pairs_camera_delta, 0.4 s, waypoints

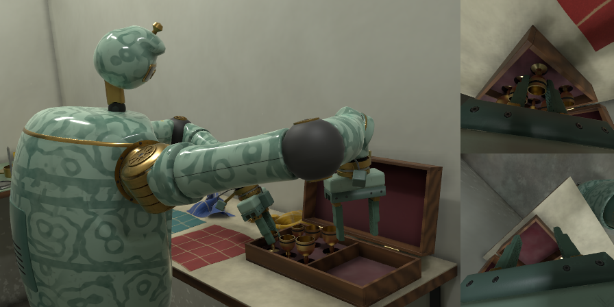R 256 157 1135, 10 97 20, -98 13 -13, 60. L 109 215 1459, 47 88 3, 37 -23 90, 30. Base. Camera 586, -8 -97 -21

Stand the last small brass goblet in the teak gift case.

R: position x=+0 y=+0 z=+0 rotation rx=+0.1 ry=+0.0 rz=-0.1 | L: position x=+0 y=+8 z=+2 grip=-4 | base forward=+0 left=+0 turn_left=+0.0
